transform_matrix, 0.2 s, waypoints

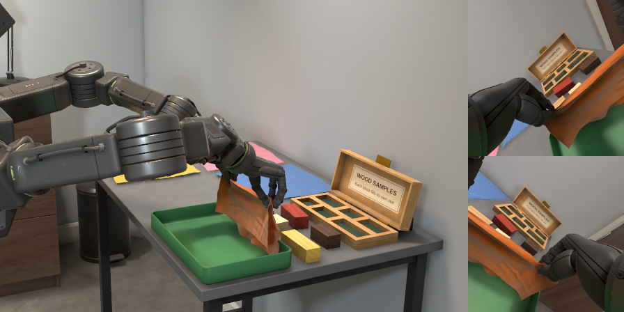R 607 -236 929, 21 -2 -98, 98 -6 21, 0, tips 12 32 105, 18 42 105, 3 40 106, -11 39 103, -23 40 92. L 619 -53 925, 20 -1 -98, -98 7 -20, 0, tips 13 -31 105, 18 -41 105, 3 -39 106, -11 -38 102, -23 -40 92. Base. Camera -97 -1324 1412, 47 83 -29, 87 -49 2
right matrix: 0.066 0.976 0.208 0.607 0.998 -0.064 -0.017 -0.236 -0.004 0.209 -0.978 0.929; gripper: 0.000; thumb: 0.012 0.032 0.105; index: 0.018 0.042 0.105; middle: 0.003 0.040 0.106; ring: -0.011 0.039 0.103; little: -0.023 0.040 0.092
left matrix: -0.067 -0.977 0.203 0.619 -0.998 0.066 -0.011 -0.053 -0.003 -0.203 -0.979 0.925; gripper: 0.000; thumb: 0.013 -0.031 0.105; index: 0.018 -0.041 0.105; middle: 0.003 -0.039 0.106; ring: -0.011 -0.038 0.102; little: -0.023 -0.040 0.092
base: 0.000 0.000 0.000

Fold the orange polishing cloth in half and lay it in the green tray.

right matrix: 0.066 0.976 0.208 0.606 0.998 -0.064 -0.017 -0.236 -0.003 0.209 -0.978 0.911; thumb: 0.018 0.068 0.083; index: 0.015 0.022 0.094; middle: 0.004 0.030 0.099; ring: -0.011 0.040 0.102
left matrix: -0.067 -0.977 0.202 0.618 -0.998 0.066 -0.010 -0.054 -0.003 -0.203 -0.979 0.908; gripper: 0.001; thumb: 0.018 -0.066 0.084; index: 0.015 -0.020 0.094; middle: 0.004 -0.028 0.099
base: 0.000 0.001 0.000
